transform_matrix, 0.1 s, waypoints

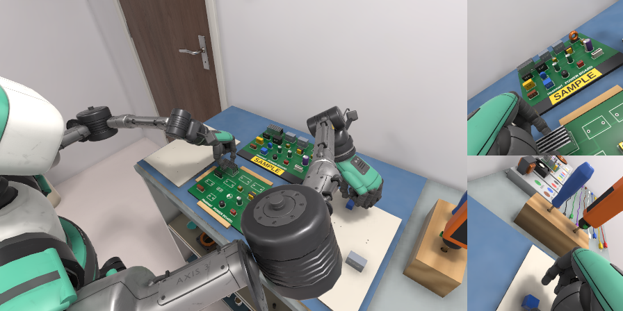R 666 -353 61, 0 0 -100, -1 -100 0, 21, tips 15 21 124, 15 71 125, 7 44 74, -10 40 66, -21 39 59. L 573 5 58, 4 -13 -99, -100 1 -4, 13, tips 15 -24 125, 16 -59 126, 6 -45 63, -10 -43 55, -22 -42 51. Base. Camera 216 -425 551, 51 57 -64, 69 -72 -10
right matrix: 1.000 -0.010 -0.004 0.666 -0.011 -1.000 -0.004 -0.353 -0.004 0.004 -1.000 0.061; gripper: 0.021; thumb: 0.015 0.021 0.124; index: 0.015 0.071 0.125; middle: 0.007 0.044 0.074; ring: -0.010 0.040 0.066; little: -0.021 0.039 0.059
left matrix: -0.014 -0.999 0.043 0.573 -0.991 0.008 -0.131 0.005 0.131 -0.044 -0.990 0.058; gripper: 0.013; thumb: 0.015 -0.024 0.125; index: 0.016 -0.059 0.126; middle: 0.006 -0.045 0.063; ring: -0.010 -0.043 0.055; little: -0.022 -0.042 0.051
base: 0.000 0.000 0.000

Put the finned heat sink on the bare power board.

right matrix: 1.000 -0.011 -0.004 0.667 -0.011 -1.000 -0.004 -0.352 -0.004 0.004 -1.000 0.061; gripper: 0.022; thumb: 0.015 0.021 0.125; middle: 0.007 0.044 0.073; ring: -0.010 0.040 0.065
left matrix: -0.014 -0.999 0.040 0.574 -0.992 0.009 -0.129 0.006 0.129 -0.042 -0.991 0.052; gripper: 0.000; thumb: 0.016 -0.041 0.121; index: 0.018 -0.045 0.121; ring: -0.010 -0.042 0.056
